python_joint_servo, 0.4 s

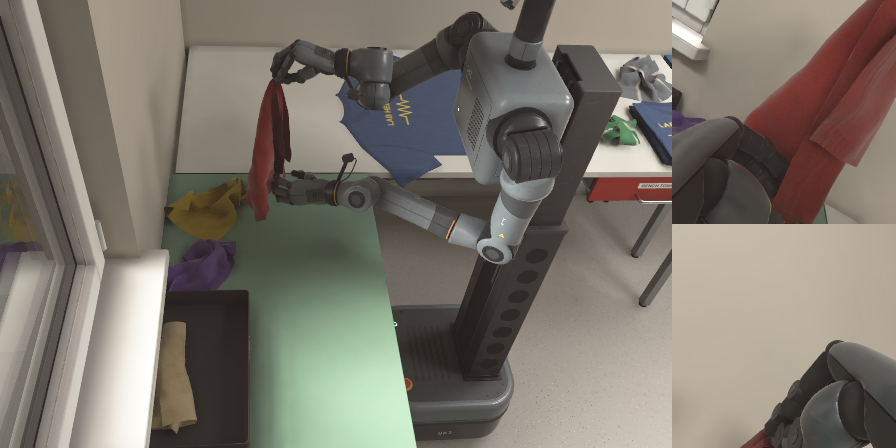R joints 42 21 -43 123 -31 -99 56, 566 -68 1284, 69 -18 -70, 68 -18 71, 0, tips 14 41 123, 23 45 123, 6 54 125, -13 48 121. L joints -9 -4 -37 99 -29 -21 99, 541 -75 979, 41 -84 -34, -90 -44 -1, 32, tips 17 -23 123, 26 -71 125, 6 -71 124, -15 -71 121. Torso joints 761. Base. Camera 612 1204 2133, -11 -69 -72, -99 8 8
right.servo_j([0.730, 0.365, -0.754, 2.146, -0.534, -1.734, 0.977])
right.gripper.move(0.000)
right.move_thumb(0.014, 0.041, 0.123)
right.move_index(0.023, 0.045, 0.123)
right.move_middle(0.006, 0.054, 0.125)
right.move_ring(-0.013, 0.048, 0.121)
left.servo_j([-0.159, -0.065, -0.637, 1.719, -0.509, -0.358, 1.730])
left.gripper.move(0.032)
left.move_thumb(0.017, -0.023, 0.123)
left.move_index(0.026, -0.071, 0.125)
left.move_middle(0.006, -0.071, 0.124)
left.move_ring(-0.015, -0.071, 0.121)
torso.move(0.761)
base.move(0.000, 0.000, 0.000)

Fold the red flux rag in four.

right.move_thumb(0.021, 0.072, 0.108)
right.move_index(0.022, 0.031, 0.116)
right.move_middle(0.006, 0.041, 0.119)
left.move_thumb(0.017, -0.022, 0.123)
